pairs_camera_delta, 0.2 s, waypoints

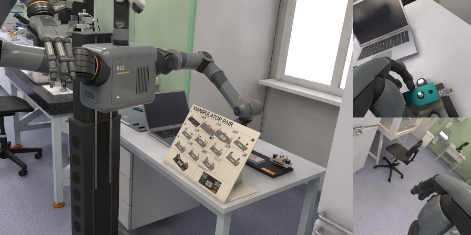R -298 -119 897, -7 95 31, 61 29 -74, 96, tips 17 -13 122, 29 106 123, 6 107 125, -18 107 121. L 317 104 1815, 14 89 43, 73 19 -65, 15, tips 17 -24 108, 26 -66 110, 6 -45 64, -14 -43 56. Base. Camera 715, 7 -95 -31

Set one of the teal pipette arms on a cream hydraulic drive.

R: position x=-1 y=+0 z=+0 thumb thumb_x=+0 thumb_y=+0 thumb_z=+0 index index_x=+0 index_y=+0 index_z=+0 middle middle_x=+0 middle_y=+0 middle_z=+0 ring ring_x=+0 ring_y=+0 ring_z=+0 | L: position x=-1 y=+5 z=+2 rotation rx=+0.0 ry=+0.0 rz=-0.1 grip=-15 thumb thumb_x=+1 thumb_y=-7 thumb_z=-4 index index_x=-1 index_y=+11 index_z=-5 middle middle_x=+0 middle_y=+0 middle_z=+0 ring ring_x=+0 ring_y=+0 ring_z=+0 | base forward=+0 left=+0 turn_left=+0.0
